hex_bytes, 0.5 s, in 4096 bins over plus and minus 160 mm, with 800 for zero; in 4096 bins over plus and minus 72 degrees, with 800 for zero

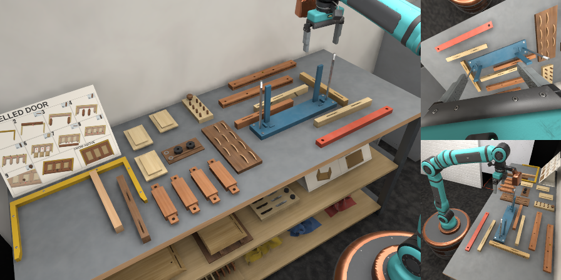R 344 541 1088, 0 100 0, -94 0 -35, 110. Base. Camera 915, -5 66 75, 100 8 0

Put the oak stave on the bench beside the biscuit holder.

7FE7EE800800800800000B611BC7FE
